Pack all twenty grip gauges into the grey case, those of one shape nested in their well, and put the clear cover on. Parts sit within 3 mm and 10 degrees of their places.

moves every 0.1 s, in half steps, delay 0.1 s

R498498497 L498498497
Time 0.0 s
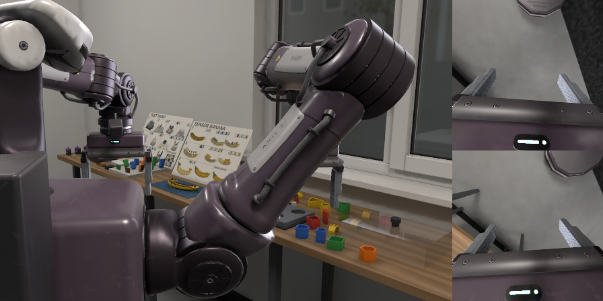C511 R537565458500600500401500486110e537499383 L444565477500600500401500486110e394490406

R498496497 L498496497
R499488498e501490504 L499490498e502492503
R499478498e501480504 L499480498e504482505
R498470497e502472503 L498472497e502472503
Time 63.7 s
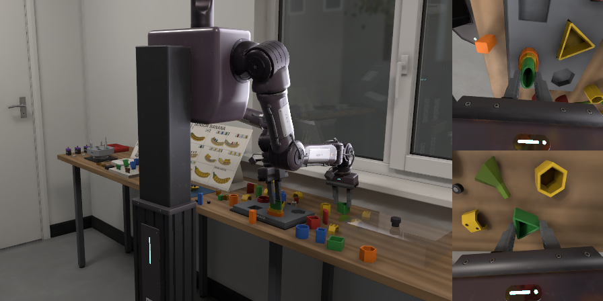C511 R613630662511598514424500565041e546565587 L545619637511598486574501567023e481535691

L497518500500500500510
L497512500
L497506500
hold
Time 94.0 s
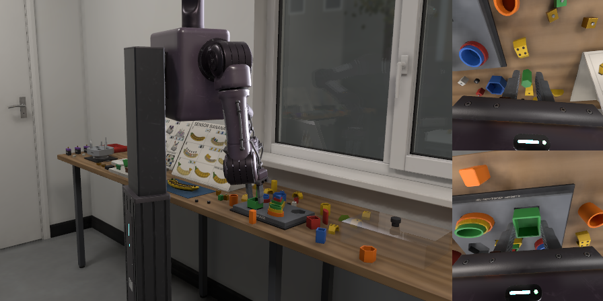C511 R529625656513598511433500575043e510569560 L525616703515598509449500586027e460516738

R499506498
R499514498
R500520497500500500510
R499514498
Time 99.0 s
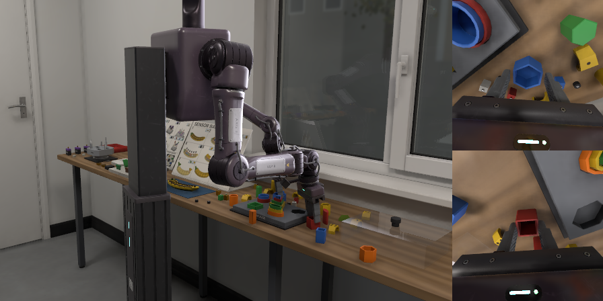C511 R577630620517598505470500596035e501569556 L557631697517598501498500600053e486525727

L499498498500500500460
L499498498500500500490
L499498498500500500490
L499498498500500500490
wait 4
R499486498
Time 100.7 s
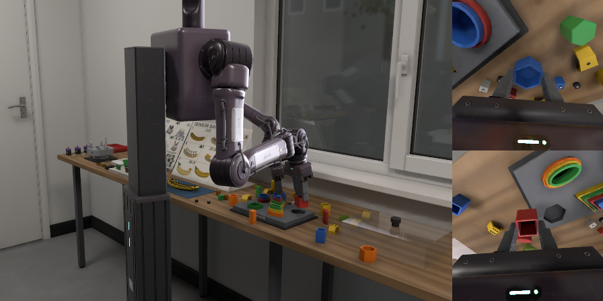C511 R567613627517598506464500593035e503569553 L557631697517599500498500600047e486525727

R417498560501482502500
R417498560500482500500
R417500560500482500500
R421502557501482502500
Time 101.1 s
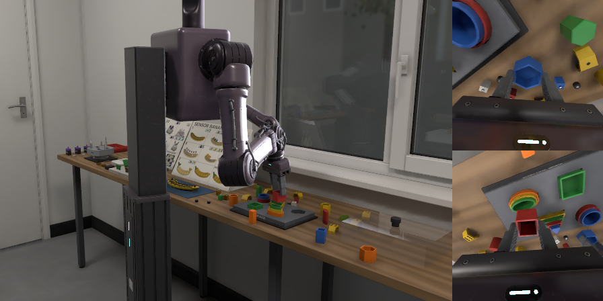C511 R547612643516598508451501587035e508569553 L557631697517599500498500600047e486525727

R425504554501482502500
R440512543501482502500
R459520529501482502500
R479524512501486502500
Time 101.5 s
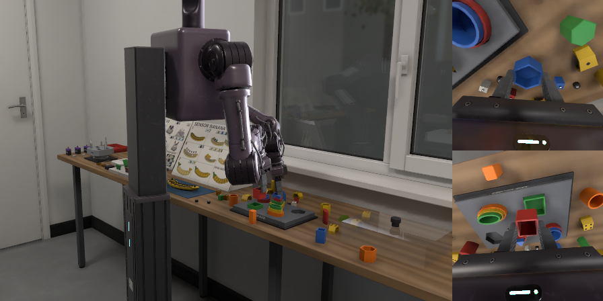C511 R531614654514598510439501579035e511569559 L557631698517599500498500600047e487525727

R493522500502492499500
R498512497502496499500
hold
hold
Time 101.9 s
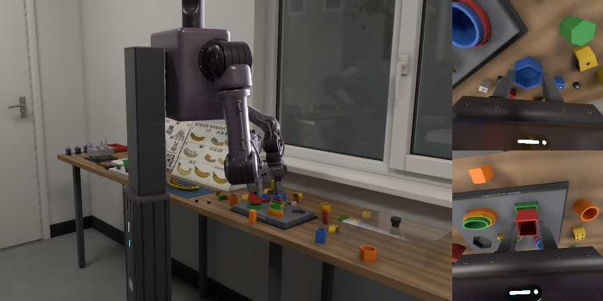C511 R529618656514598512434500575035e511569560 L557631697517599500498500600047e486525727

hold
R502502499
R502506499
R502506499
R499504498
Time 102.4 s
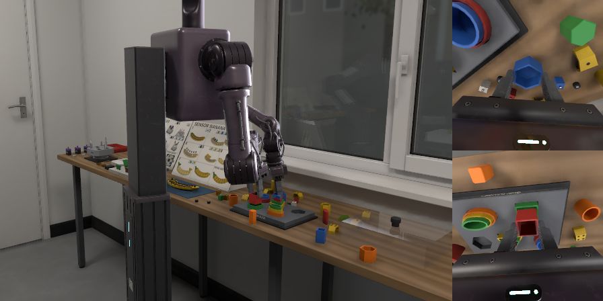C511 R529619656513598511434500575035e511569560 L557631697517599500498500600047e486525727

R499506498
R499508498
R500512497
R499518498
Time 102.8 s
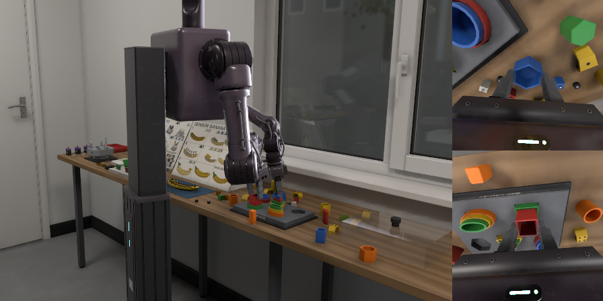C511 R529621656513598512434500575035e511569560 L557631697517599500498500600047e486525727

R498522497
R499520498500500500510
R500514497
R499506498
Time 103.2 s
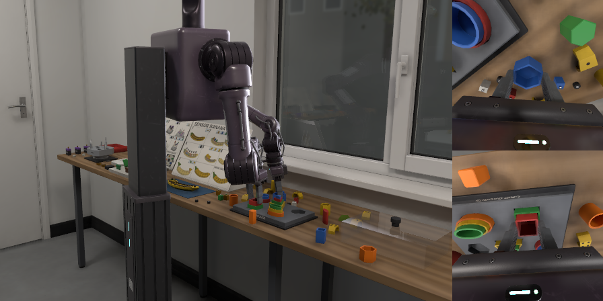C511 R529626656513598511434501575035e511569560 L557631697517599500498500600047e486525727

hold
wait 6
R500500497
hold
hold
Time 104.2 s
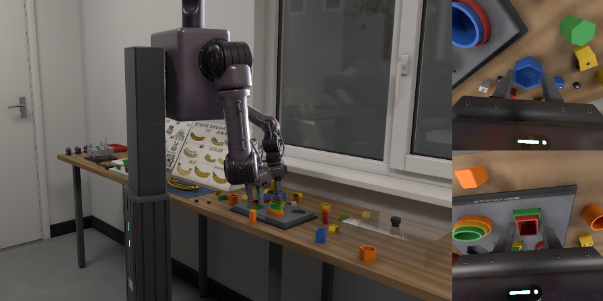C511 R529627656513598511434500575045e511569560 L557631697517599500498500600047e486525727

hold
R498486497 L499490498
R499472496 L499476498
R506462488500506500500 L500456497
R514462475500514500500 L499442496500498500500e499472513
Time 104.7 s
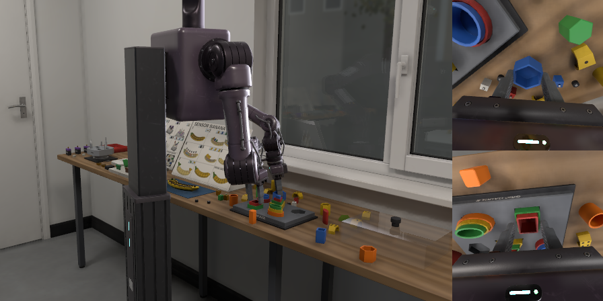C511 R529625656513598511434500575045e511569560 L557630698517599500498500600047e486524727

R529472455500524500500 L502436482500496500500
R543484437500530500500 L508436463500496500500
R551494424500534500500 L512450442500494500500
R554498421500534500500 L513468426501494502500
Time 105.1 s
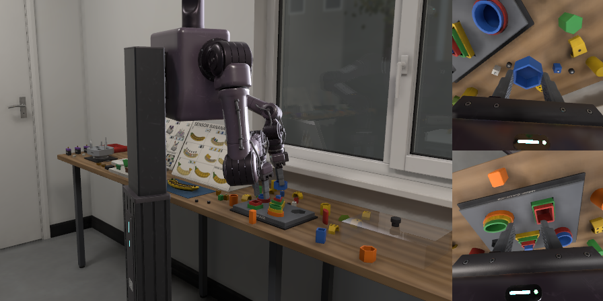C511 R535618647515598509447500585045e510569553 L557615694518598500496500600047e486519729

R554500421500534500500 L514484421501494502500
R553502423500534500500 L515494418500494500500e549508462
R553502423500534500500 L515498418
R553500423499532498500 L515498418500496500500
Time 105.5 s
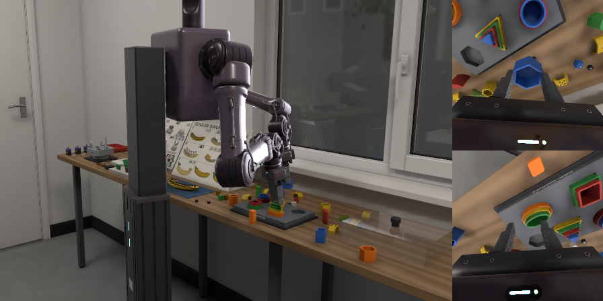C511 R548618630516599505471500596045e504567544 L561611677517599501491500600047e496521723

R551500424499532498500 L515498418500494500500
R551500424500534500500 L515500418500494500500
R551500424500534500500 L513504419500494500500
R551500424499534498500 L512508425499494498500
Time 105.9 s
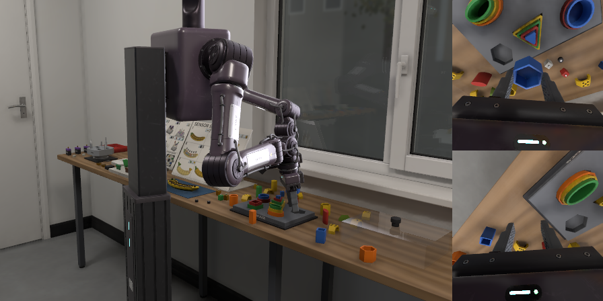C511 R560618613517599501496500600045e496565540 L565611659517599502487500599047e506524711

R551502424499534498500 L511518440500496497500
R549504428499532498500 L507528458500496500500e520510459
R542508438499534498500 L502538479500494500500
R531510451500532500500 L499540496499494498500
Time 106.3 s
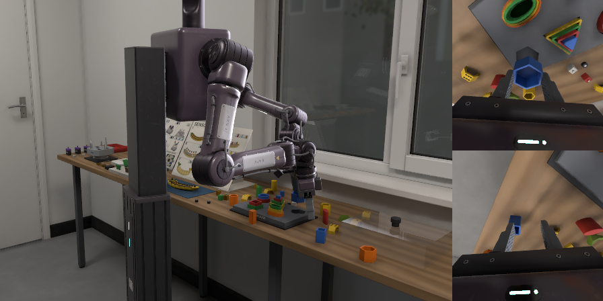C511 R571619596517599497521500598045e490566543 L568616645517599503483500599047e512527700

R519512469500524500500 L497532502
R508510487499516498500 L495520504500498500500
R502506496499508498500
L497500500
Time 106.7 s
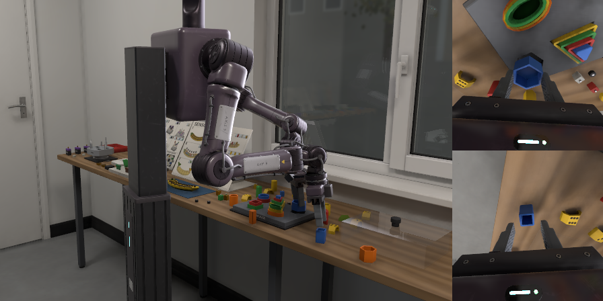C511 R576622589516599494540500592045e490566546 L568623645517599503480500598047e512530698

R499498498
hold
hold
hold
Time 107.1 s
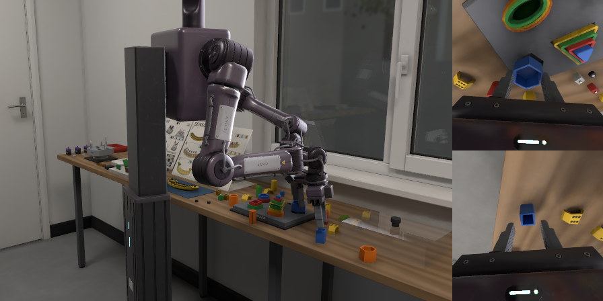C511 R577622588516599493541500591045e491567546 L568623645517599504480500598047e512531697

R496498505 L497498502
R496498505
L497498502
L497498502
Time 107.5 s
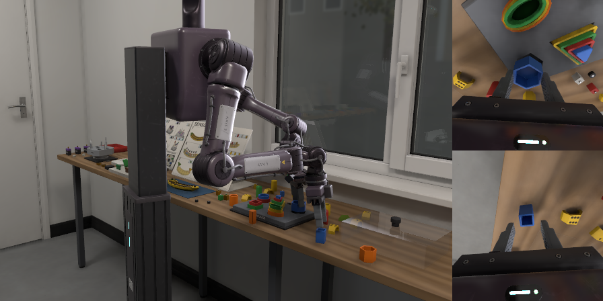C511 R577622589516599493541500591045e491566546 L568623645517599503480500598047e512531698

hold
hold
R498502501 L498502504
R497506500 L498506504
R497512500 L498508504
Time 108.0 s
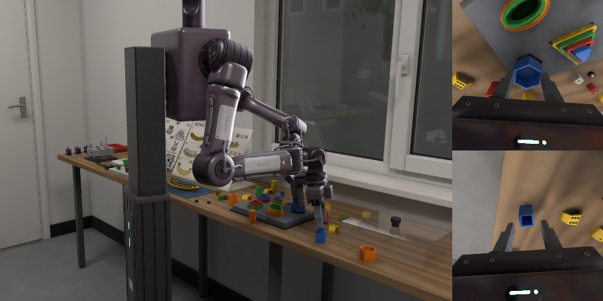C511 R577622589516599493541500591045e491567546 L568624645517599504480500598047e511531698

R497516500 L497506502
R499518498 L497506500
R499516498499500498460 L498508501
R497512500500500500460 L498512501
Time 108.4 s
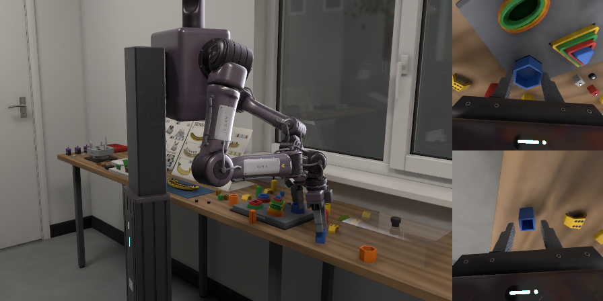C511 R577626588516598493541500591045e490567547 L568625646517599503480500598047e511531698

R497508500500500500460 L497518500500500500510
R498504501 L497514500
L498506501
R498498501500500500467
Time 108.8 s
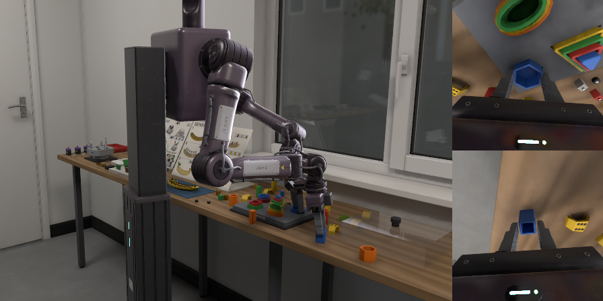C511 R577628588516598493540500591028e490567547 L568629646517599504480500598049e511533696

hold
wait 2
L497500500
hold
hold
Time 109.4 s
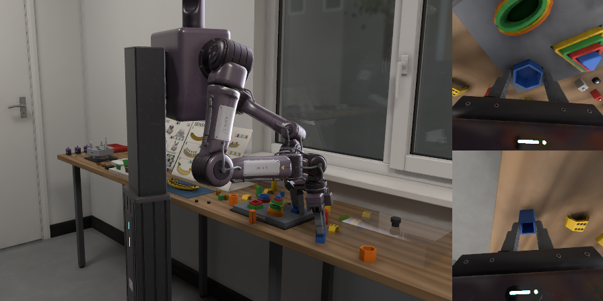C511 R577628588516598493540500591027e490567547 L568629646517599503480500598057e511533696

hold
R497484500 L498484501
R496466501 L498468501
R495442506500498500500 L497450502499496498500e507478513
R488428514500494500500 L494438505499494498500
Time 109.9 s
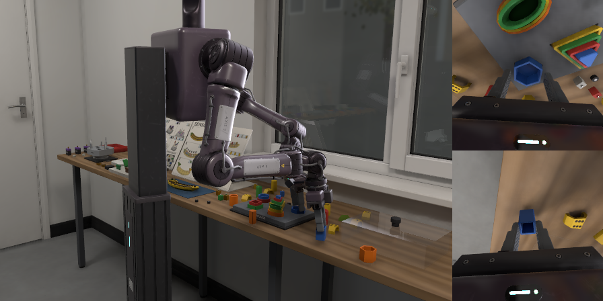C511 R577625588516598493540500591027e490567546 L568626646517599503480500598057e511532697

R474436536500484500500e515496479 L482448526500492500500
R457456560498476501500e516498481 L468468548501488502500
R448474575498470501500 L453486568500486500500
R444488580500466500500 L445494581500486500500
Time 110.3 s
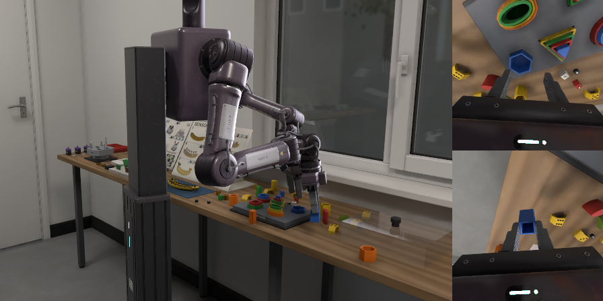C511 R571612596517598495530500595027e493565541 L564615651517598505473500596057e509528705

R441496582502464499500 L443500585500486500500
R442498581502464499500 L444500583500488500500
R442498581501464502500 L442502581500488500500e436484561
R442498581501464502500 L444502583500486500500
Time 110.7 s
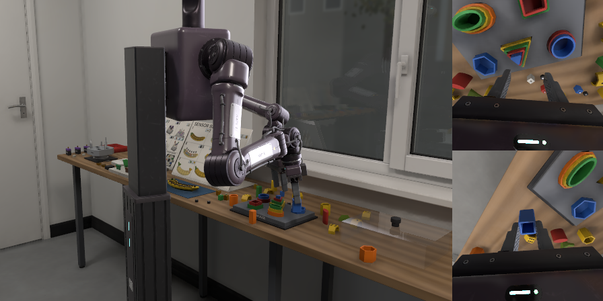C511 R559610614518598499504501600027e500565539 L552615669517598506463501593057e495527720

R442500581501464502500 L444500583500486500500
R442500581500464500500 L444500583501486502500
R442498581502464499500 L444502583500486500500
R443498578501464502500 L446502579500488500500e424472535
